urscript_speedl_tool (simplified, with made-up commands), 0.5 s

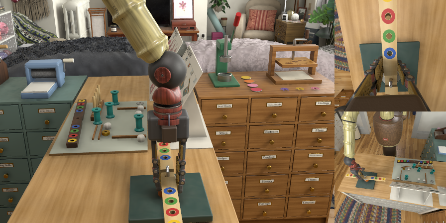R -3 486 776, 0 100 1, -100 0 -7, 35. Base. Camera 574, 0 37 93, 100 1 0

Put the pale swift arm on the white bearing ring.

speedl(in_tool([-0.002, 0.001, 0.001, 0.00, 0.00, 0.00]), a=5)
rq_move(155)
set_base([0.000, 0.000, 0.000])
